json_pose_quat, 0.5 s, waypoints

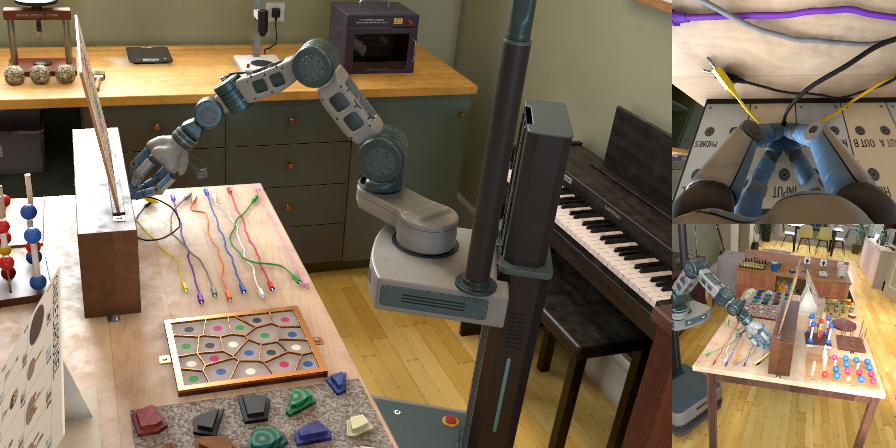R 768 -1 82, 61 31 -73, 15 86 49, 0, tips 0 -11 159, 11 0 160, 0 7 158, -9 0 158. Base. Camera 38 1670 925, 12 -88 -45, -98 -17 7
{"arm": {"position": [0.768, -0.001, 0.082], "rotation": [0.298, 0.150, 0.917, 0.217], "gripper": 0.000, "thumb": [0.000, -0.011, 0.159], "index": [0.011, 0.000, 0.160], "middle": [0.000, 0.007, 0.158], "ring": [-0.009, 0.000, 0.158]}, "base": [0.000, 0.000, 0.000]}

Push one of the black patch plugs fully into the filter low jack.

{"arm": {"position": [0.760, -0.005, 0.083], "rotation": [0.303, 0.148, 0.915, 0.220], "thumb": [0.000, 0.022, 0.135], "index": [-0.035, 0.000, 0.119], "middle": [0.000, -0.036, 0.119], "ring": [0.032, 0.000, 0.121]}, "base": [0.000, 0.000, 0.001]}
